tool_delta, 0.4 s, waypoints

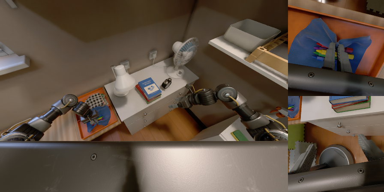R 209 595 314, -60 76 23, 66 30 69, 90. L -390 769 234, 6 99 -10, -86 0 -50, 6. Base. Head 0 58. Camera 845, 0 85 53, 100 0 0

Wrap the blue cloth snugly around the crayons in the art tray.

L488501496500514500499 B500500500
